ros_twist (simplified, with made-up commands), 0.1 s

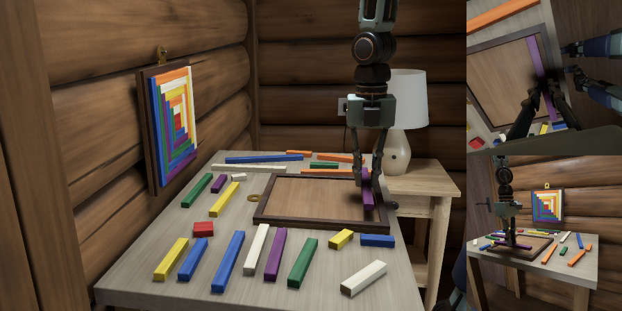R 306 -94 67, 0 0 -100, -100 0 0, 19. Base. Camera 375 802 403, 24 -92 -30, -97 -24 -5

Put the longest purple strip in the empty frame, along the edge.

twist: {linear: {x: -0.030, y: -0.015, z: -0.011}, angular: {x: 0.00, y: 0.00, z: 0.00}}
gripper: {position: 0.014}
cmd_vel: {linear: {x: 0.000, y: 0.000}, angular: {z: 0.00}}
